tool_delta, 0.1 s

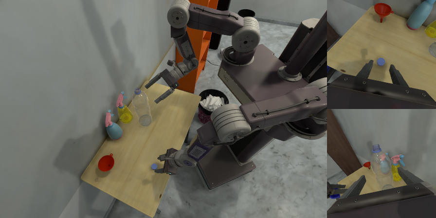R -95 692 581, -80 41 -44, -48 1 88, 110. L -67 883 252, -55 83 11, 20 0 98, 57. Camera 943, -4 82 57, 100 5 0

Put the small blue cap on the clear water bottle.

R490502538500500500500 L499499528
